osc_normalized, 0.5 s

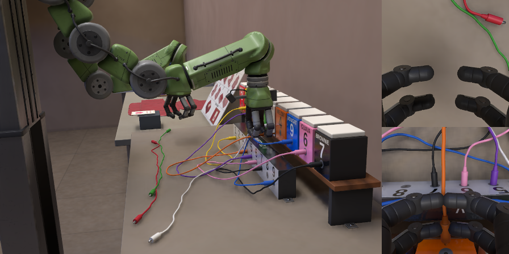R 599 -173 121, 2 1 -100, 0 100 1, 0, tips 19 -8 131, 18 5 131, -18 11 130, -18 -11 130. L 409 260 95, 1 -1 -100, -66 75 -1, 24, tips 18 20 131, 18 -20 130, -18 -19 131, -18 19 131. Base. Camera 288 -1287 447, 10 97 -24, 99 -12 -5

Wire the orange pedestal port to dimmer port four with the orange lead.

[0.000, 0.002, 0.000, 0.000, 0.000, 0.000, 1.00, 0.000, 0.000, 0.000, 0.000, 0.000, 0.000, 0.000, 0.000, 0.000, 0.000, 0.000, 0.000, -0.194, 0.703, -0.033, -0.004, -0.003, 0.396, 0.62, 0.000, 0.000, 0.000, 0.000, 0.000, 0.000, 0.000, 0.000, 0.000, 0.000, 0.000, 0.000, 0.000, 0.000, 0.000]
